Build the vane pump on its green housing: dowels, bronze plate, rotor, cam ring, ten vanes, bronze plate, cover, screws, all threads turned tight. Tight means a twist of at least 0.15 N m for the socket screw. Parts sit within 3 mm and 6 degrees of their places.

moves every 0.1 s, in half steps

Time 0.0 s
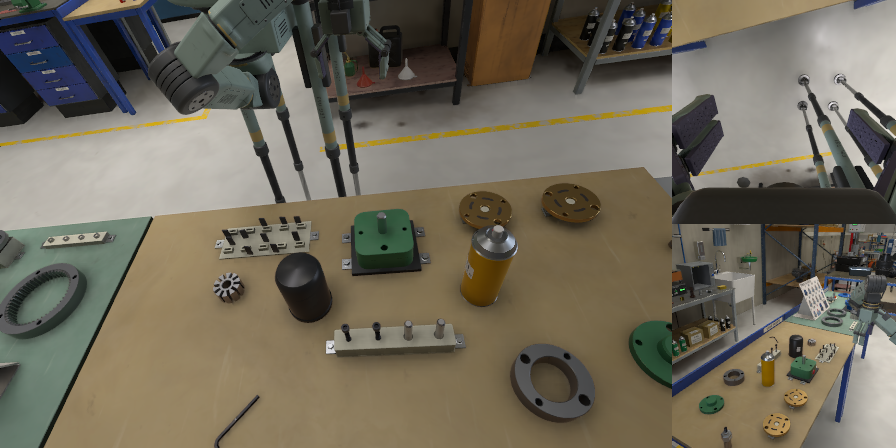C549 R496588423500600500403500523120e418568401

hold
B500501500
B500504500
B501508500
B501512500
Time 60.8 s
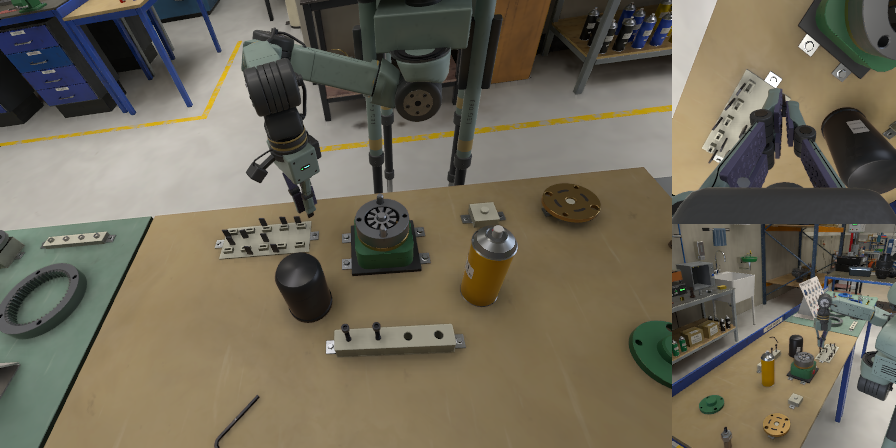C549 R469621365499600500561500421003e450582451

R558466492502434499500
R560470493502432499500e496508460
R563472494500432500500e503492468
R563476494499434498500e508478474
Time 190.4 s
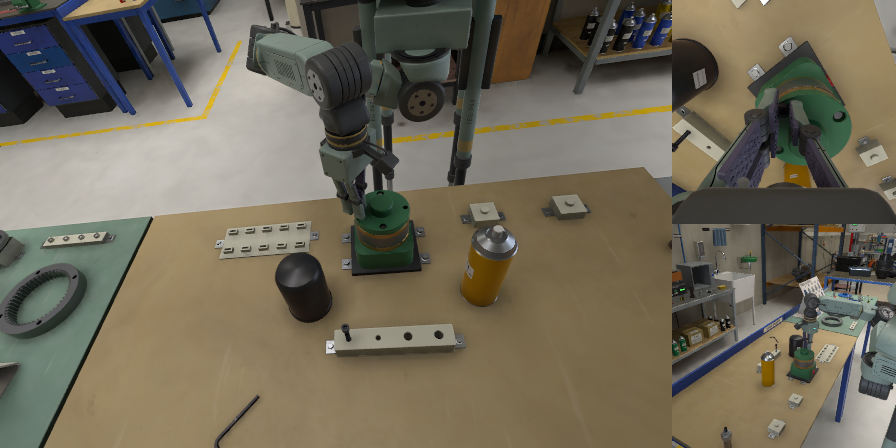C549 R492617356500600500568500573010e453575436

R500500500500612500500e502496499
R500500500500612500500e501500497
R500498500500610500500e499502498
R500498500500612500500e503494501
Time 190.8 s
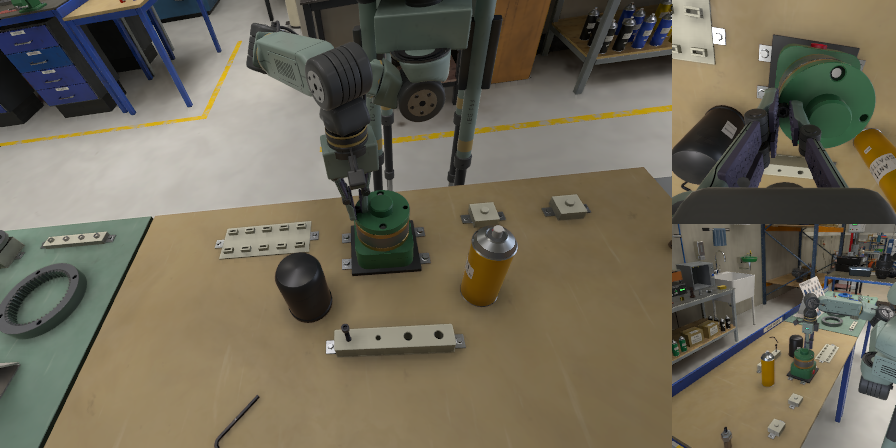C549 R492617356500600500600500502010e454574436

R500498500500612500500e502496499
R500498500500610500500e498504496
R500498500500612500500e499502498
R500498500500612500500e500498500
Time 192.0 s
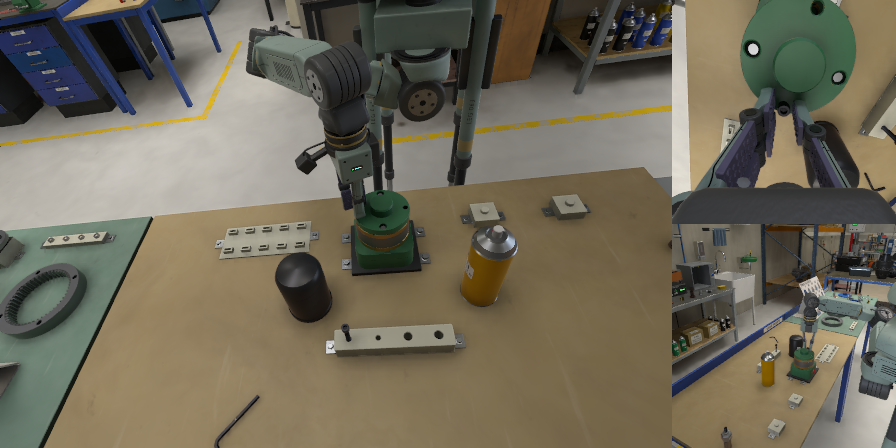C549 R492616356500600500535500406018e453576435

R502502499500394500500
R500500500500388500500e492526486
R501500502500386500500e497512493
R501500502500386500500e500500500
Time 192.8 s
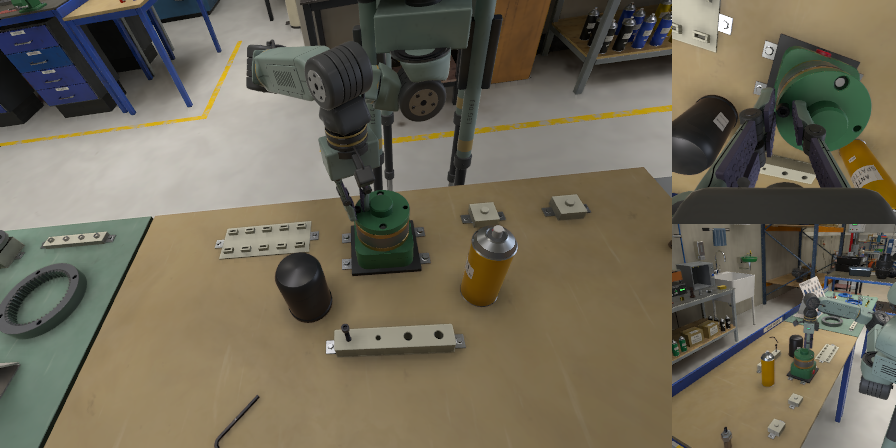C549 R492617356500600500592500539017e450582432

R500500500502386499500e500500500
R501500502500388500500e500500500
R498500501500388500491e499504498
R498500501500400500500e502496504
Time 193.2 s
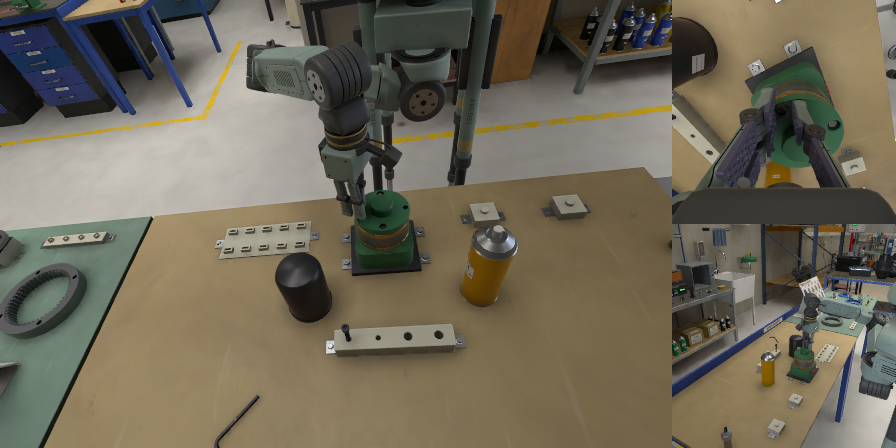C549 R492616357500600500537500593015e450582432

R500500500500418500500
R501500502500452500500
R501500502500482500500
R501500502502496499497
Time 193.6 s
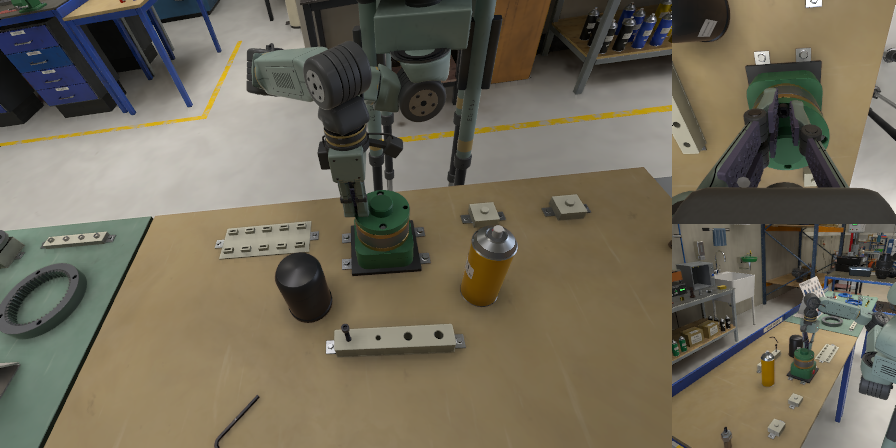C549 R492617356500600499508501600011e450584431

R501500502502500499497
R501500502500502500497
R501500502500502500497
R501500502500500500497
R501500502502500499497
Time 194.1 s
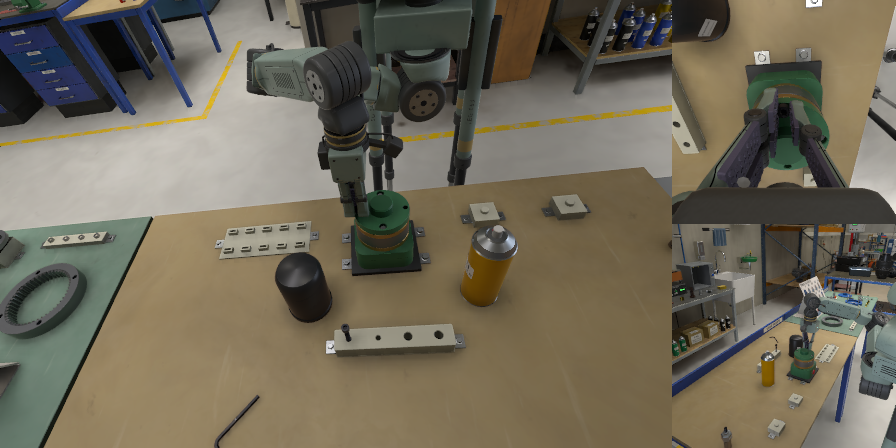C549 R492617356500600499508501600011e450584431

R501500502502502499497
R501500502502502499497
R501500502500500500497
R501500502500518500497
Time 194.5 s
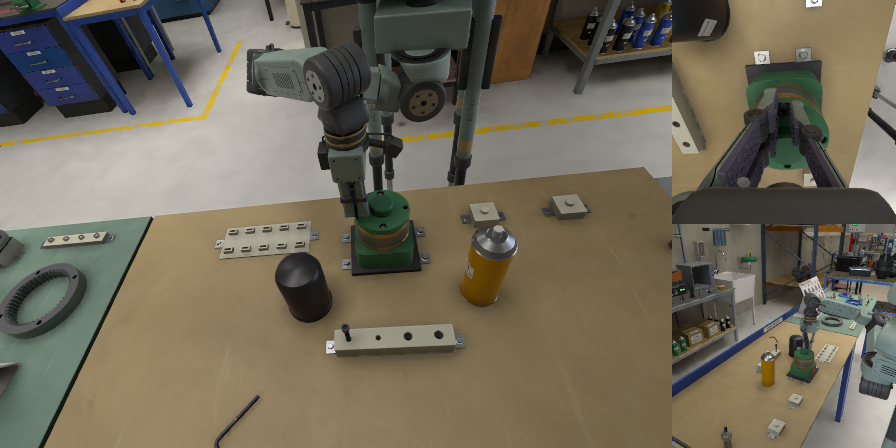C549 R492617356500600499508501600011e450584431

R501500502500548500504e510470513
R503500501502578499500
R503500501502598499500
R502500499500608500500e516460517
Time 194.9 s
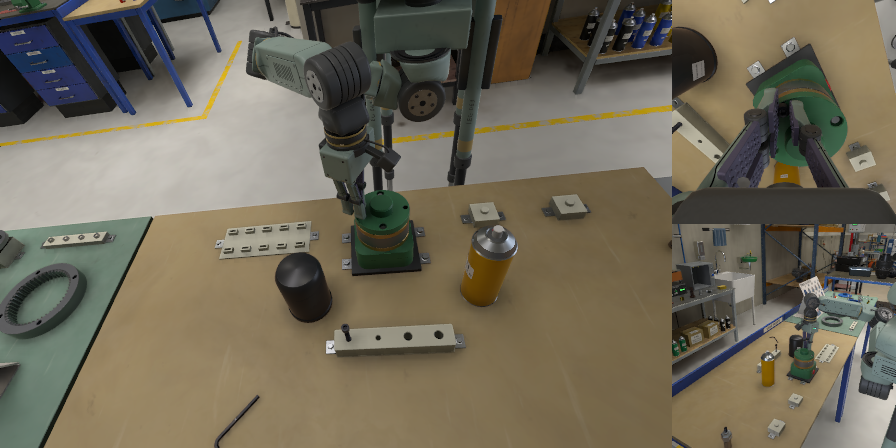C549 R492617356500600500561500580011e452577435

R500500500500612500500e510478509
R500500500500612500500e502498499
R500500500500612500500e499502498
R500500500500614500500e502496499
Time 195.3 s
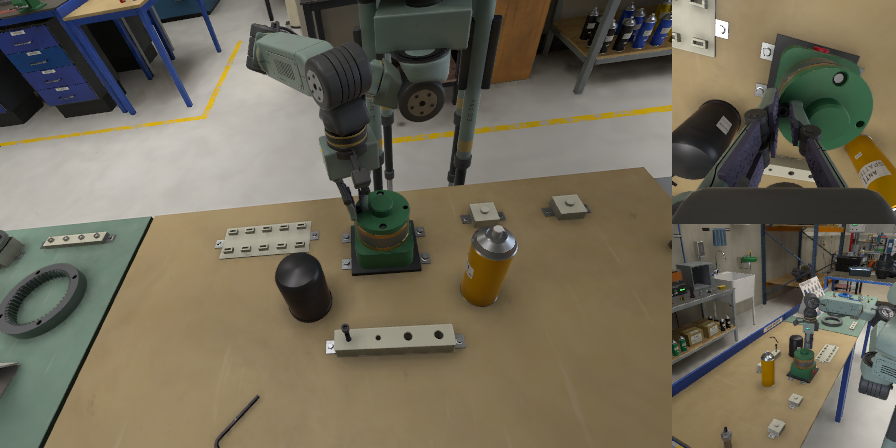C549 R492617356500600500599500512011e454574436

R500500500500612500500e501498497
R500500500500610500500e503494501
R500500500500610500500e502498499
R499500498500610500500e498508495
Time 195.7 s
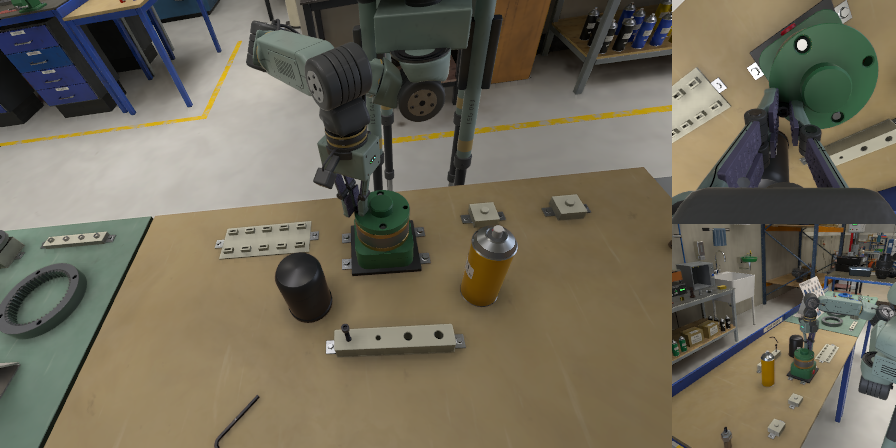C549 R492617356500600500579500438011e454573436

R499500498500612500500e499502498
R497498499500604500500e499502498
R498498501500590500500e503492503
R498498501500570500510e504490505
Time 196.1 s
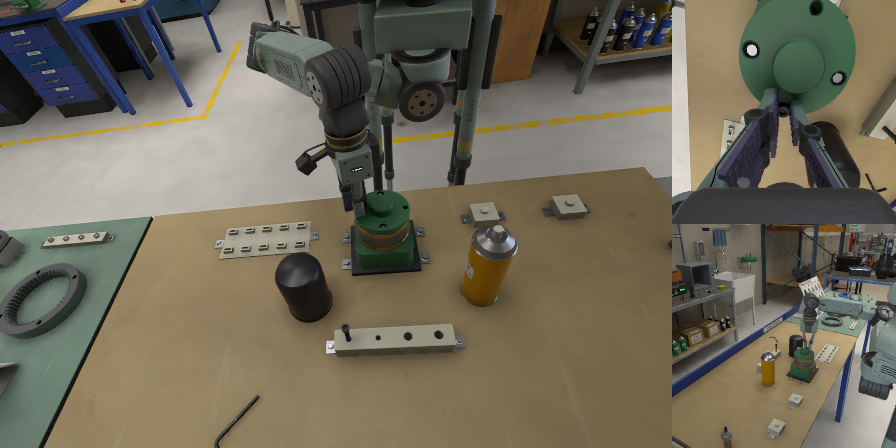C549 R492617356500600500521500402011e454574436

R500498500498544501506e503494501
R500498500500504500500
R500498500500460500500
R500498500500424500500
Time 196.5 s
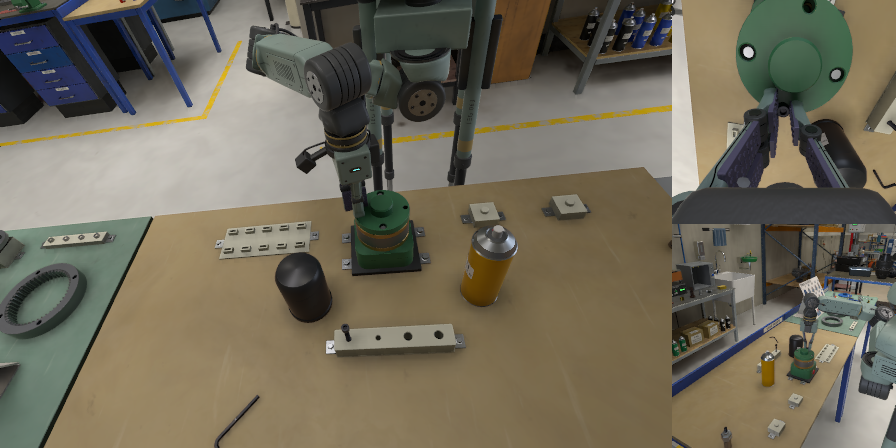C549 R492616356500600500527500404013e453575435

R500500500500400500500e481552476
R500502500500390500500e485546476
R500502500500388500500e496516491
R501500502501388502500e499502498
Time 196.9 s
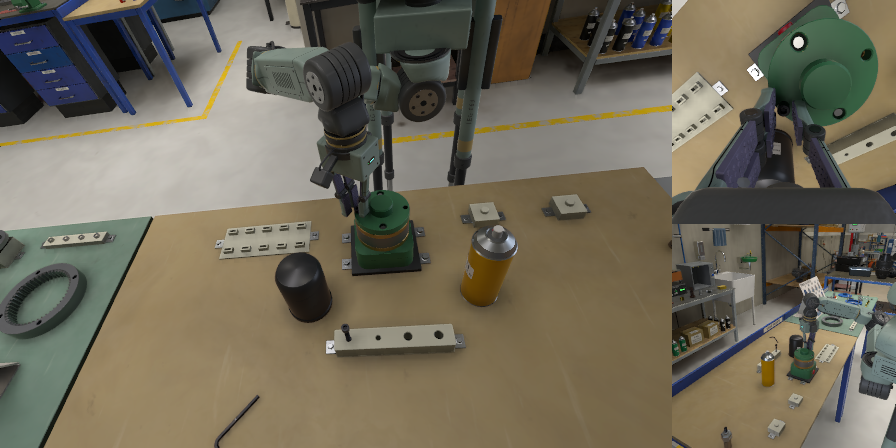C549 R492617356500600500587500450017e450583431

R501500502500384500500e501496502
R502500499500384500500e500498500
R501500502500386500500e500502500
R501500502500386500500e501498502
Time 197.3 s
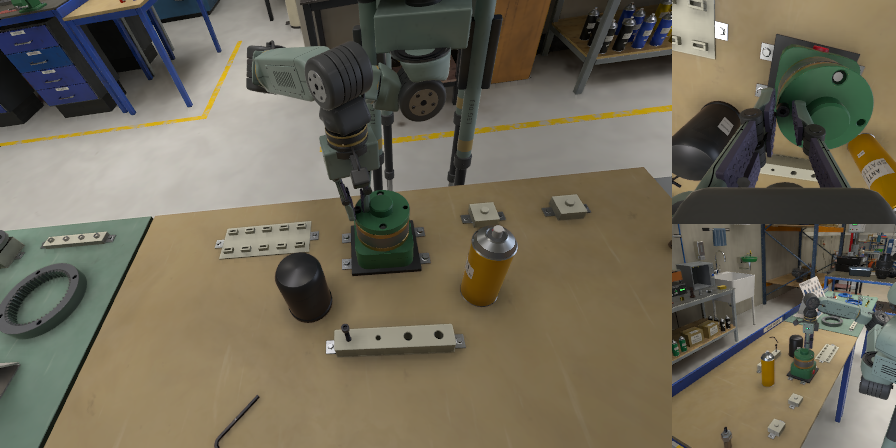C549 R492617356500600500596500529017e450582432

R498500501500388500500e500502500
R500500500500386500500e500500500
R500500500500386500500e500502500
R498500501502394499492e500498500
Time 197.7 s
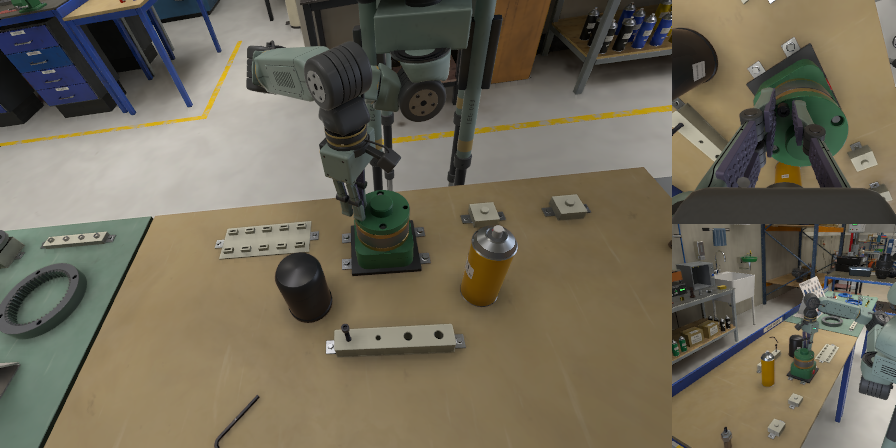C549 R492617356500600500545500589017e450583432

R498500501500408500500e501496502
R500500500500432500500e505486507
hold
R501500502500492500500
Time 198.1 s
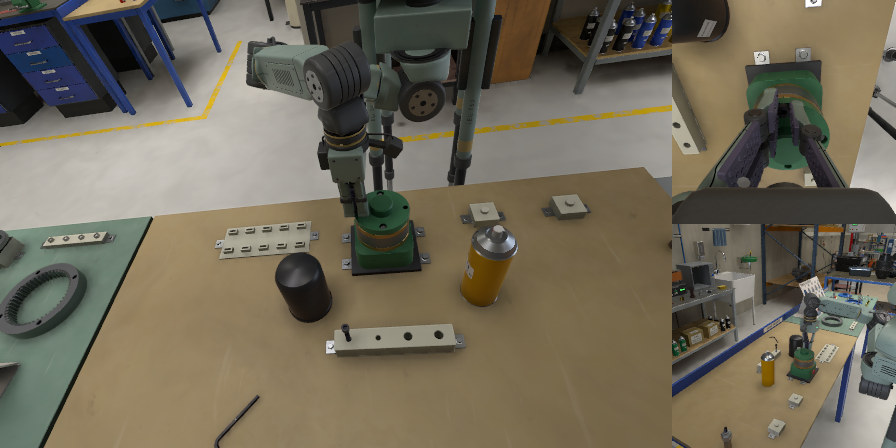C549 R492617356500600500508500600011e451581433

R501500502500500500497
R501500502500500500497
R501500502500500500497
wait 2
R501500502502534499500
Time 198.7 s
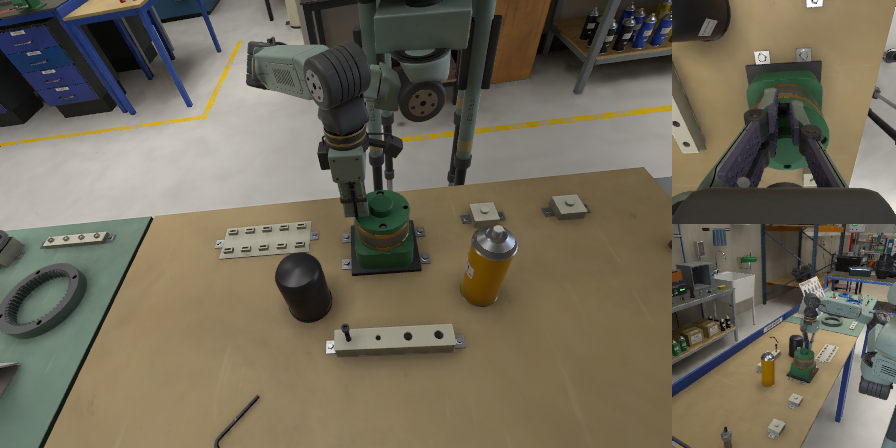C549 R492617356500600499507501600011e451581433

R503500501502566499500
R503500501500594500500
R503500501500606500500e512470512
R502500499500610500500e507482506
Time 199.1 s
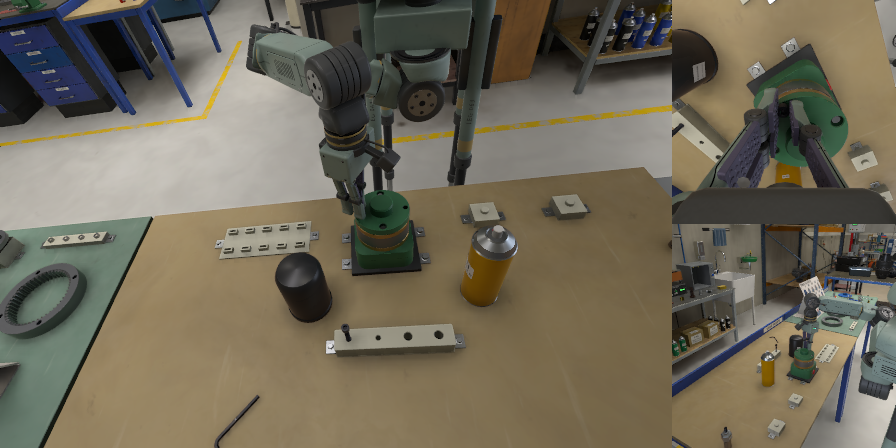C549 R492617356500600500562500579011e453575436

R502500499500610500500e503494501
R502500499500612500500e502498499
R502500499500612500500e501502497
R499500498500612500500e498504496
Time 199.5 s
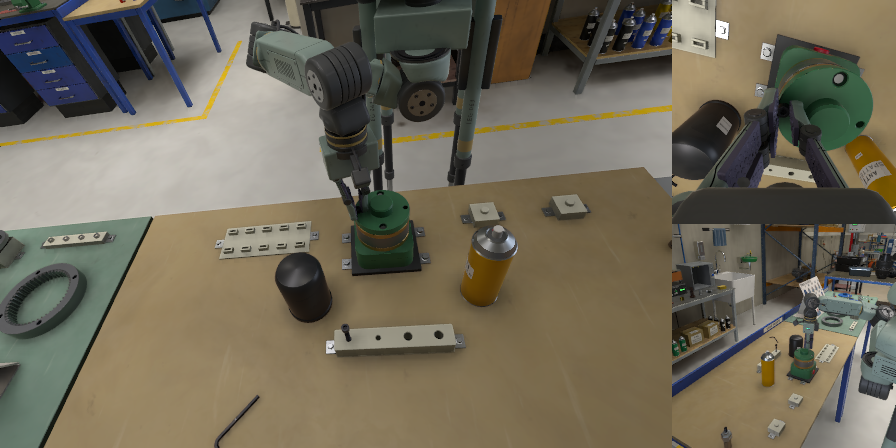C549 R492617356500600500599500512011e454574436

R499500498500612500500e498504496
R499500498500610500500e503494501
R499500498498610501500e500498500
R499500498498612501500e497506497
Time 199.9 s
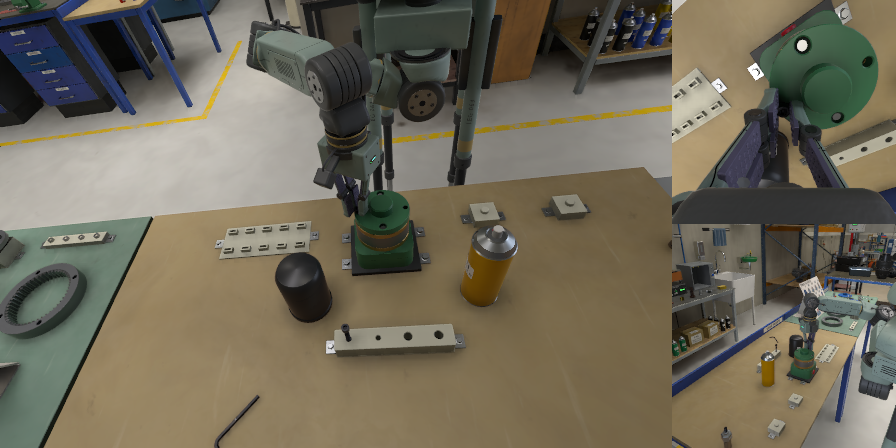C549 R492617356500600500579500438011e454574436

R499500498500610500500e499502498
R499498498500598500500e502498499
R497498499500582500506e500502500
R497498499498556501500
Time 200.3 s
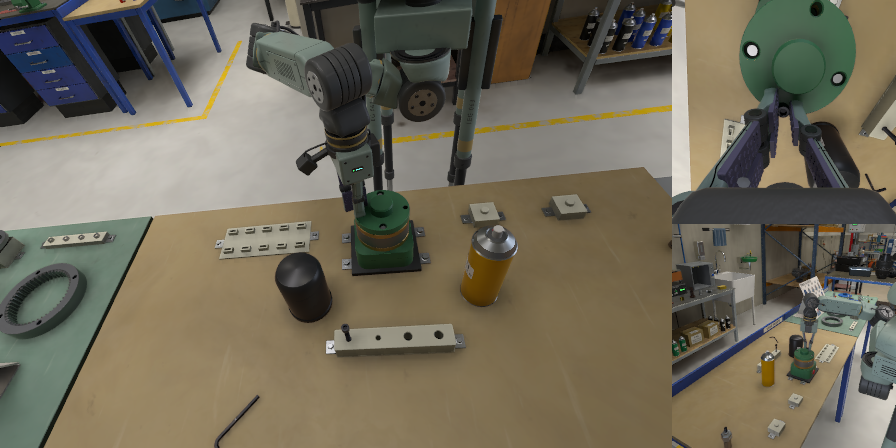C549 R492617356500600500521500402012e454574435

R500500500500528500500
R500500500500480500500
R500500500500440500500
R500500500500408500500
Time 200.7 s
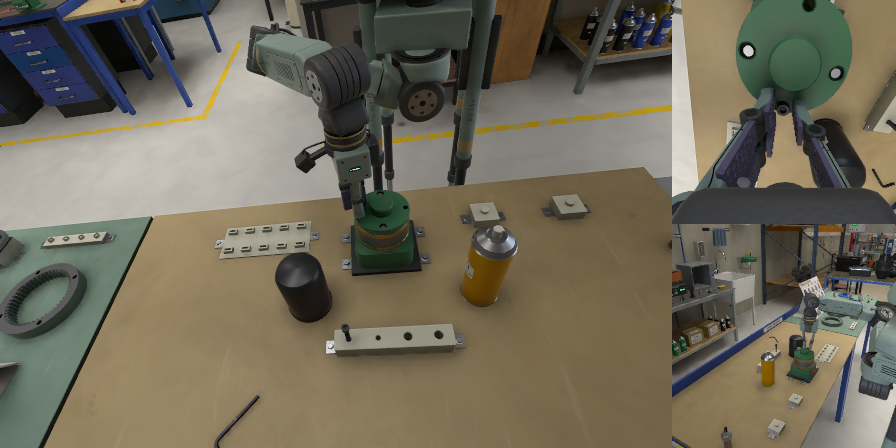C549 R492616356500600500528500404017e453576435

R503502501500396500500
R503502501500388500500e490530482
R501502502501386502500e496514491
R500498500501384502500e498502496
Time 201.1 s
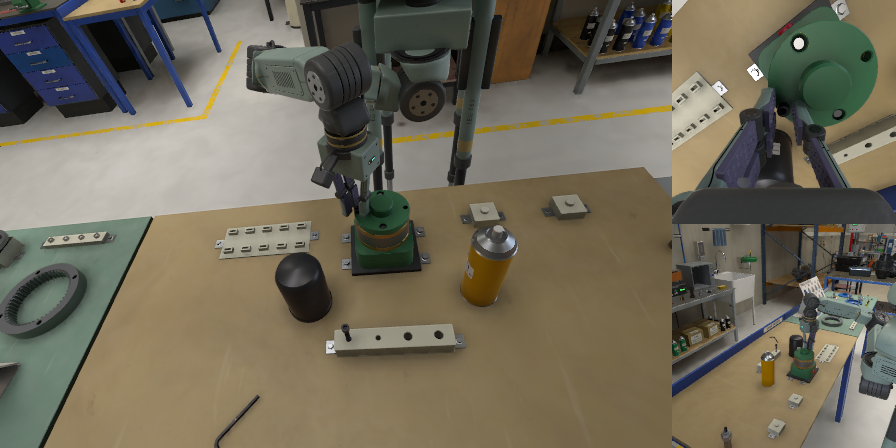C549 R492617356500600500587500451017e450582431

R500500500500388500500e500500500
R501500502502386499500e500500500
R501500502502386499500e501498502
R500500500500386500500e500502500
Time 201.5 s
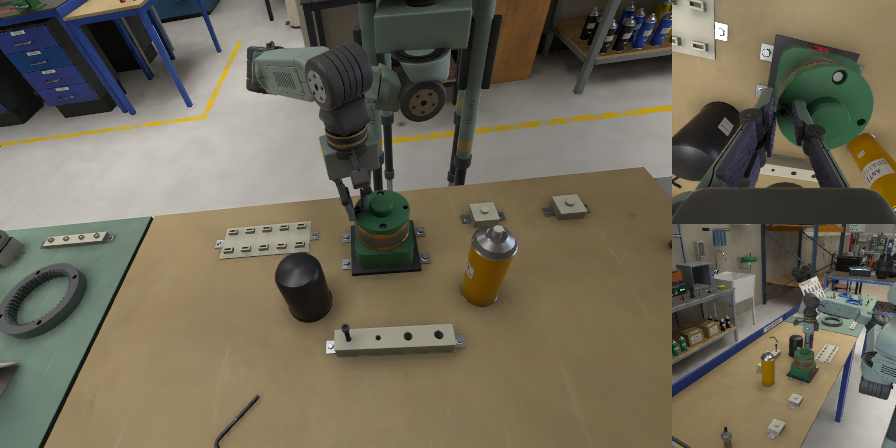C549 R492616356500600500596500529017e450583431

R498500501500386500500e499500503
R499500503500386500500e502492505
R498500501500390500490e502496504
R500500500500400500500e502494504
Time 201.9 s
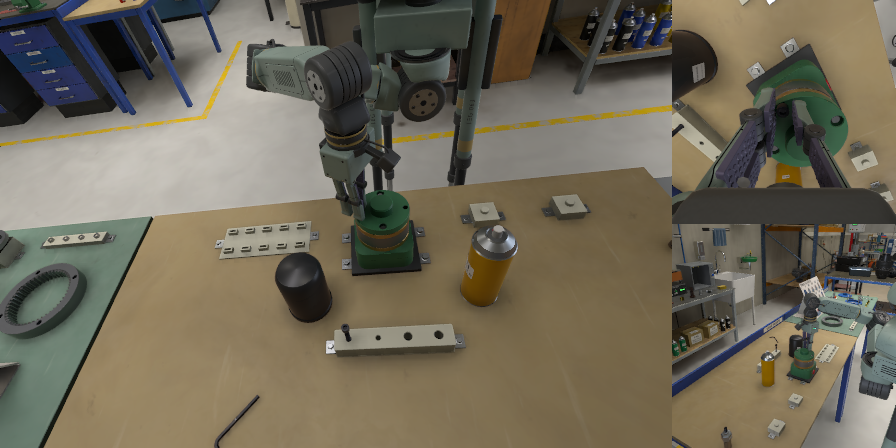C549 R492617357500600500546500589015e451582432

R500500500500418500500
R501500502500450500500e498506496
hold
hold
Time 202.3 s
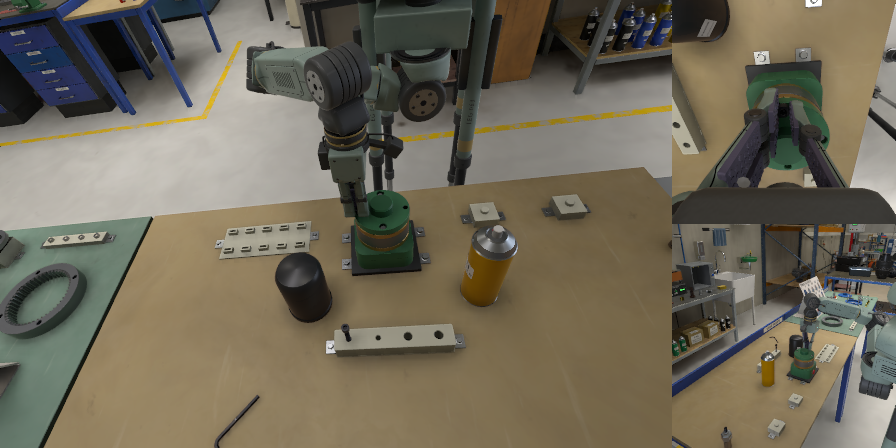C549 R492617356500600500508500600011e450583432

hold
R500500500500532500500
R500500500500566500500
R502500499500592500500
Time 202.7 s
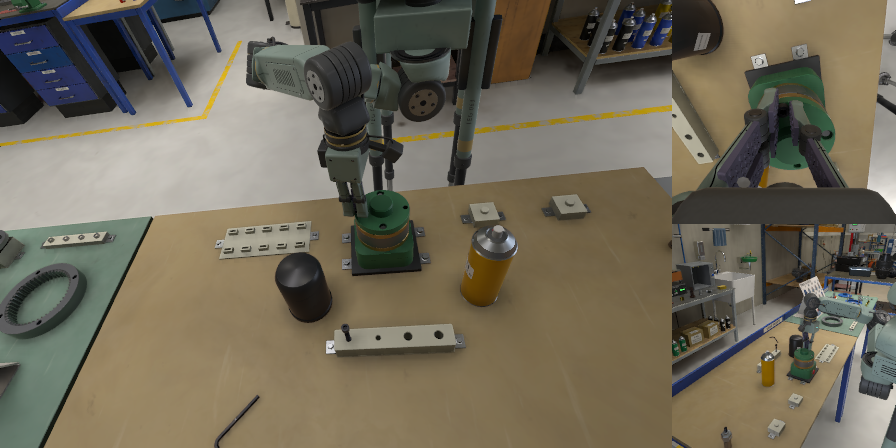C549 R492617356500600500530500595011e451580433

R502498499500602500500
R502498499500608500500e512470512
R502498499500612500500e503494501
R502498499500612500500e502498499
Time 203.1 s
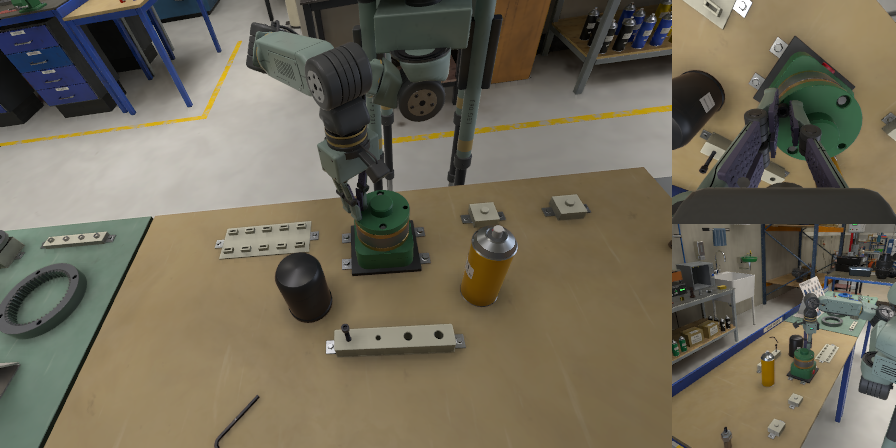C549 R492617356500600500587500549011e453574436

R501498497500610500500e499500498
R501498497500610500500e501496502
R499498498498612501500e500498500
R499498498498610501500e497508497
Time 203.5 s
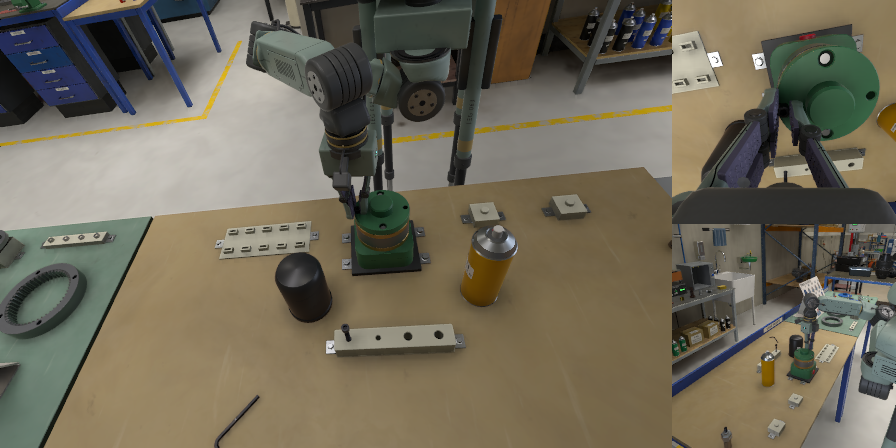C549 R492617356500600501596500472011e454573436

R499498498498610501500e499502498
R499498498498614501500e502498499
R499498498498610501500e502498499
R497498499500598500500e501498502
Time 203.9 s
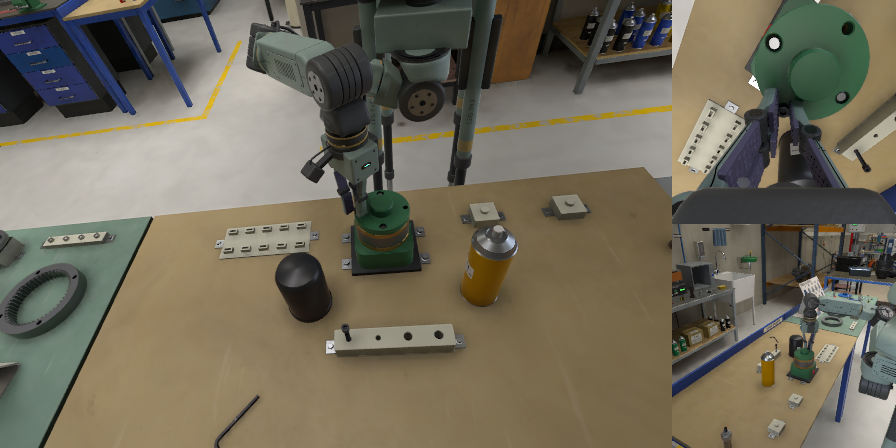C549 R492617356500600500549500413011e454574435

R497498499500582500510e500498500
R497498499498556501506
R497498499498526501500
R500500500500482500500e495514493
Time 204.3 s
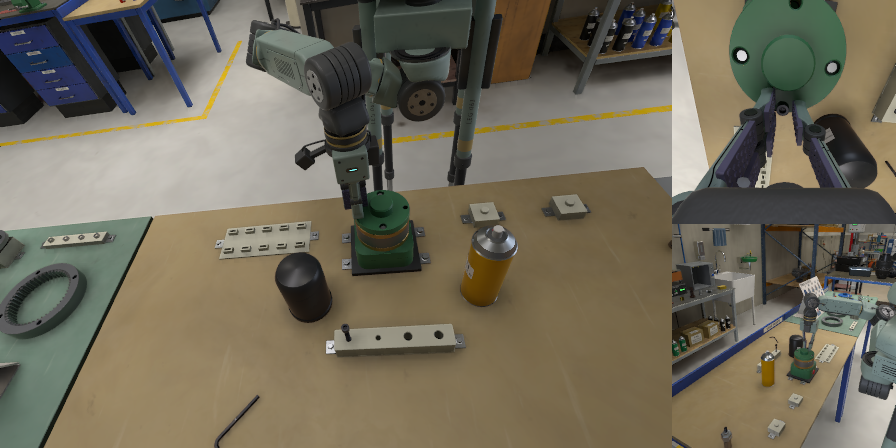C549 R492616356500600500509500400017e454573436

R502500499502440499500
R500502500502410499500
R501500502500394500500
R501500502500386500500e490528487
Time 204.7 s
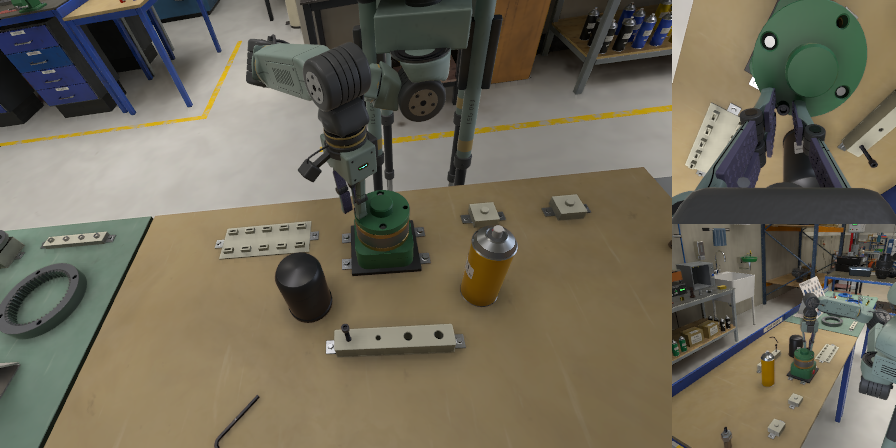C549 R492616356500600500560500420017e451581432

R503500501500384500500e497512493
R500500500500386500500e499502498
R500500500500388500500e501498502
R501500502500386500500e499504498
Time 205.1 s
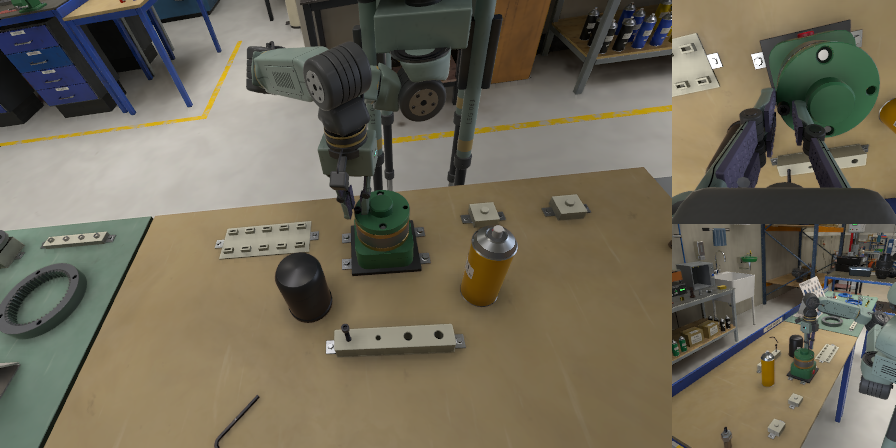C549 R492616356500600500599500488017e450582431

R501500502500386500500e501498502
R500500500500386500500e500500500
R498500501501388502500e501498502
R500500500500386500500e502492505
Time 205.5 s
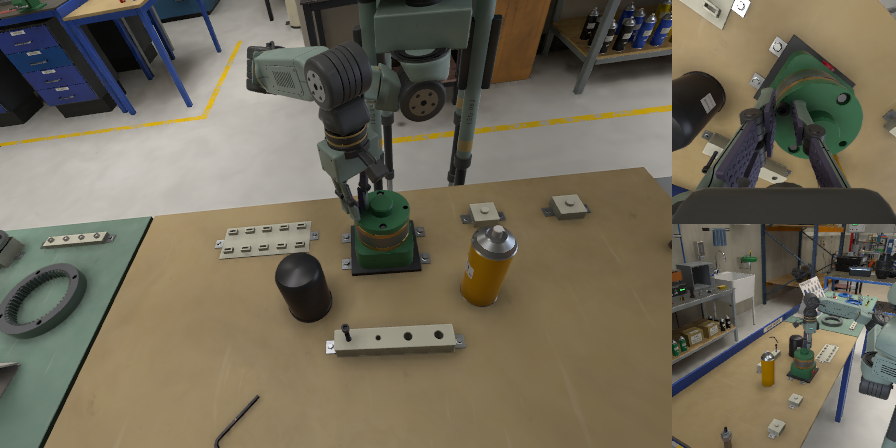C549 R492616356500600500577500564017e450583431

R498500501500388500491e499504498
R498500501500400500500e500500500
R500502500500418500500e500500500
R500500500500450500500
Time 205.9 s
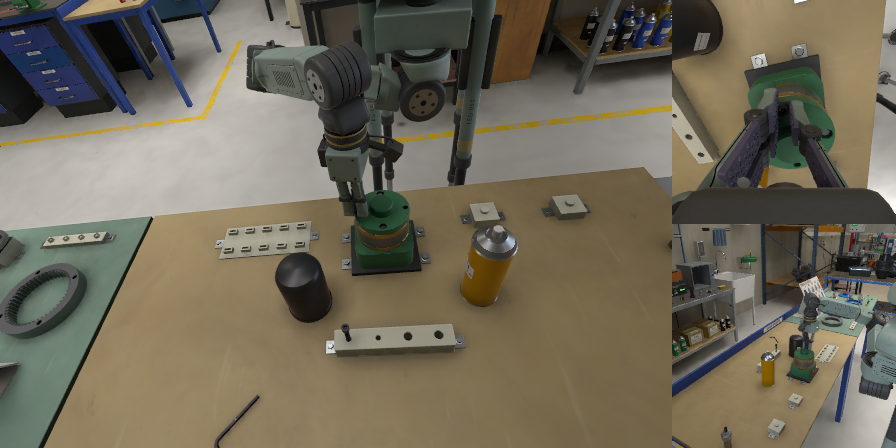C549 R492616356500600500517500599011e450582432

R500502500500480500500
R500502500500496500496
R500502500500500500504
R500500500500506500500
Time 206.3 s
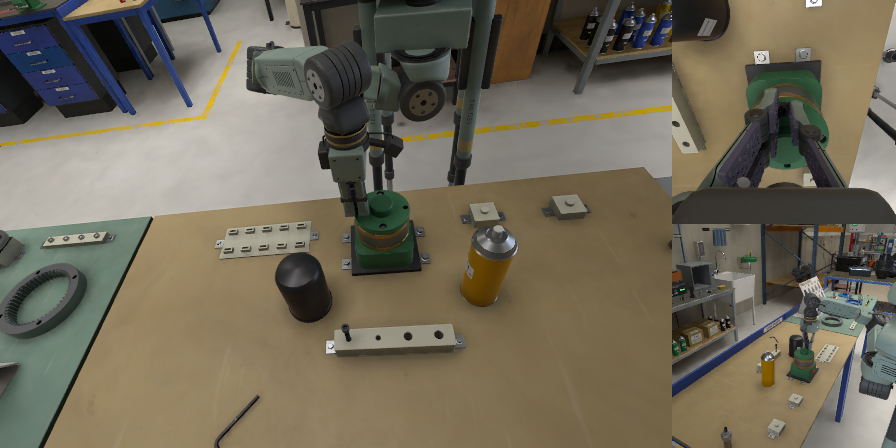C549 R492616357500600500508500600010e450583432

R500500500500532500500
R500500500500564500500
R500500500500590500500
R500500500500602500500
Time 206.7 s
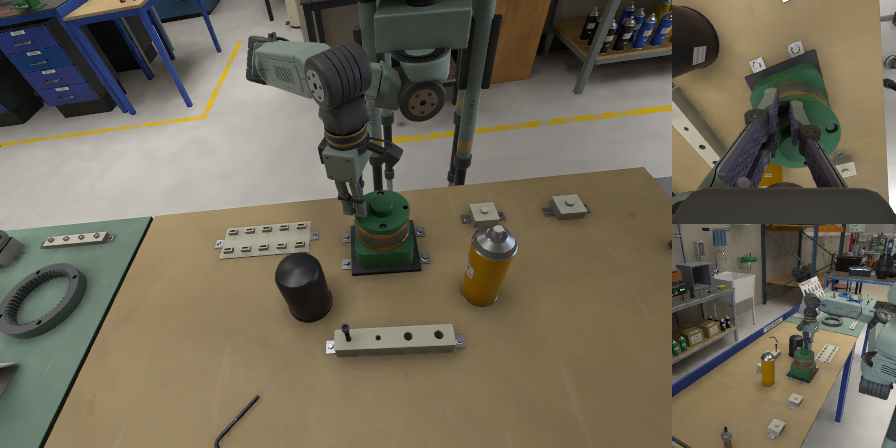C549 R492616357500600500546500589010e452578434

R499500498500608500500e514470511
R501500497500612500500e504492500
R499500498500610500500e502498499
R499500498500612500500e499502498
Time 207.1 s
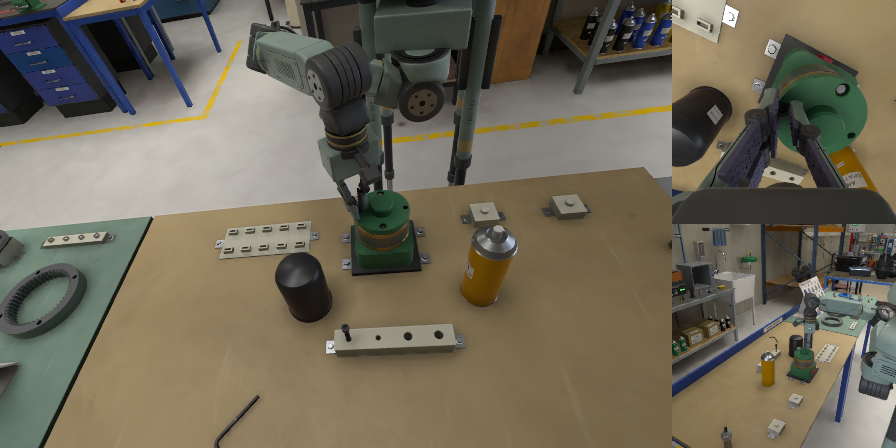C549 R492616356500600500595500531010e454574436

R499500498500610500500e502496499
R499500498500610500500e500498500
R499500498498610501500e497506497
R499500498498610501500e499502498
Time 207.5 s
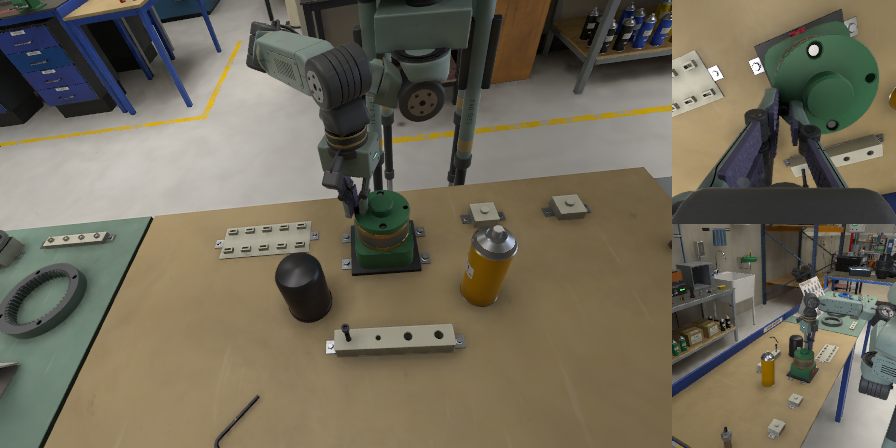C549 R492616356500600500589500454010e454574435

R497500499500610500500e501498502
R497502499500606500500e503496501
R500500500500482500500e500500500
hold
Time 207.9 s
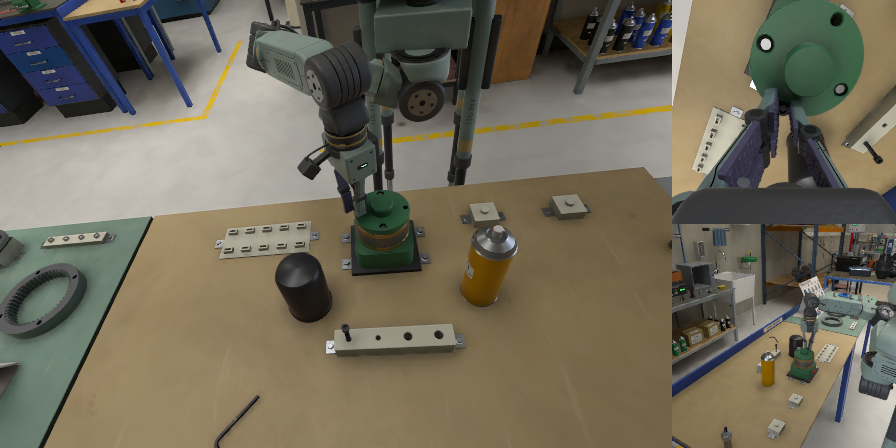C549 R492616356500600500557500418010e454574436

hold
hold
hold
R500500500500500500490
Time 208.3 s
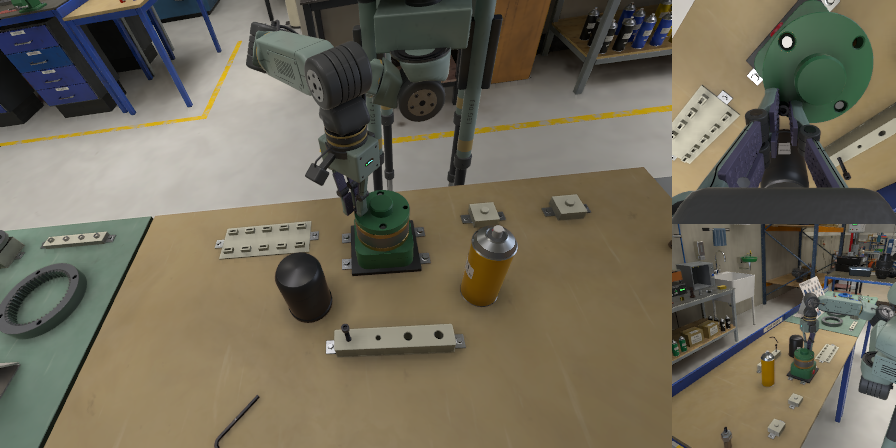C549 R492616356500600500571500430009e454574436

hold
hold
hold
R500500500500502500500
